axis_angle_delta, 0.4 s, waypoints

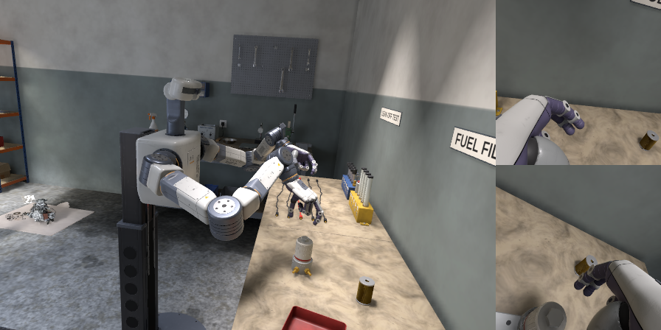R 582 -152 1082, 0 0 -100, 94 -33 0, 75, tips 15 1 125, 24 92 126, 6 92 125, -10 40 66, -21 39 60. L 575 88 1185, 19 -74 -64, -98 -22 -4, 60, tips 15 -10 124, 24 -84 126, 6 -85 125, -10 -40 66, -21 -39 60. Base. Camera 515 -1205 1531, -13 96 -26, 99 15 7

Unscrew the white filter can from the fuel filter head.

right position: 0.0 0.0 -1.0; gripper: 7.6; thumb: 0.0 0.0 0.0; index: 0.0 0.0 0.0; middle: 0.0 0.0 0.0; ring: 0.0 0.0 -0.1; little: 0.0 0.0 0.0
left position: 0.4 -7.5 -13.8; rotation: -0.05 0.21 -0.98 6.8; gripper: 6.2; thumb: 0.0 0.2 0.0; index: 0.0 -0.1 0.0; middle: 0.0 0.0 0.0; ring: 0.0 0.0 0.1; little: 0.0 -0.1 0.0
